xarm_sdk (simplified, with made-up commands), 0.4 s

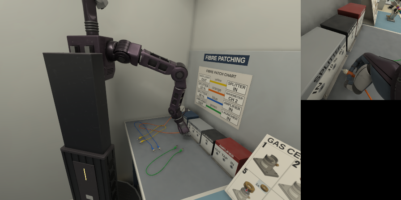R 221 -538 38, 50 -26 -83, -81 -48 -34, 3, tips 15 26 90, 16 45 92, 6 38 54, -8 36 48, -18 34 44. Base. Camera -638 -478 576, 92 22 -34, 24 -97 1
arm.set_servo_cartesian([221.1, -537.8, 38.2, -157.6, -26.5, -70.1])
arm.set_gripper_position(31)
arm.move_thumb(15.0, 26.0, 90.5)
arm.move_index(15.6, 45.4, 92.0)
arm.move_middle(5.6, 37.7, 54.3)
arm.move_ring(-8.1, 35.7, 48.5)
arm.move_little(-17.7, 34.3, 43.7)
base.move(0.0, 0.0, 0.0)

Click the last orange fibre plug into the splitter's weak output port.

arm.set_servo_cartesian([227.4, -550.6, 39.8, -157.5, -26.4, -65.5])
arm.set_gripper_position(5)
arm.move_thumb(15.2, 29.2, 89.3)
arm.move_index(16.7, 41.2, 89.7)
arm.move_middle(5.6, 37.7, 54.7)
arm.move_ring(-8.1, 35.8, 48.7)
arm.move_little(-17.5, 34.3, 43.8)
